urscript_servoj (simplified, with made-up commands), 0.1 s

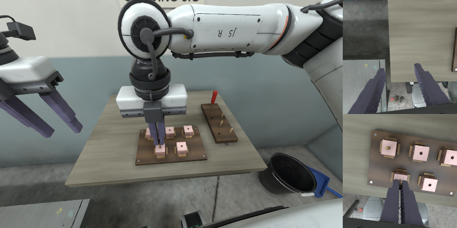R joints 111 19 -88 109 -68 92 -81, 341 -21 85, 0 0 -100, -13 -99 0, 5. L joints 113 50 -85 110 113 -106 63, 389 218 138, 0 0 -100, 0 -100 0, 57. Torso joints 196. Base. Head -12 44. Camera 150 -17 369, 70 -15 -69, -21 -98 0
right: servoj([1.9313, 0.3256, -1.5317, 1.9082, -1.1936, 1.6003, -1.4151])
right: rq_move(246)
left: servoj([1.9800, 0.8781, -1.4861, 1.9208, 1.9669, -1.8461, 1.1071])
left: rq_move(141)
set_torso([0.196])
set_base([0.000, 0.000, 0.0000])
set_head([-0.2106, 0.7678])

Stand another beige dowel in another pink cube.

right: servoj([1.9226, 0.3257, -1.5388, 1.9155, -1.2046, 1.5921, -1.4114])
right: rq_move(254)
set_base([0.000, 0.000, 0.0003])
